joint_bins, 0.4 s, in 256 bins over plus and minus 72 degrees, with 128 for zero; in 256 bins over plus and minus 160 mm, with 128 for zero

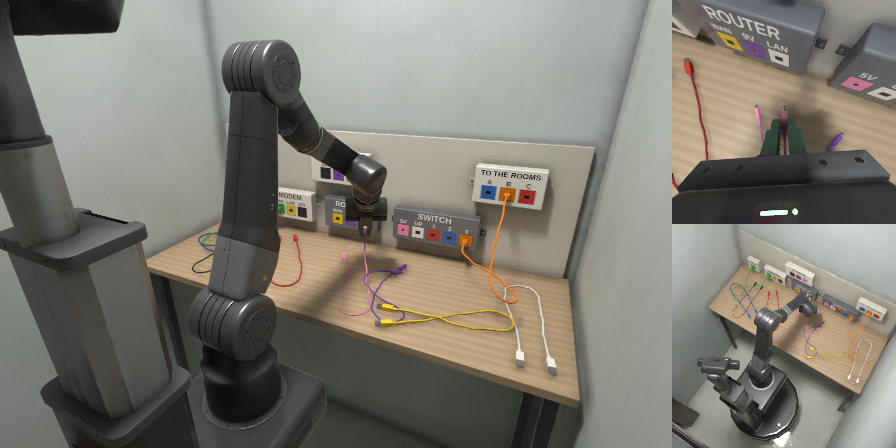R joints 3 25 94 22 38 -44, 569 -37 107, 43 21 -88, 44 -90 0, 10. Torso joints 371. Base. Camera -345 -433 555, 81 43 -39, 46 -89 -2

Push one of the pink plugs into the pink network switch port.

135 132 126 109 117 170 0 128 128 128 128
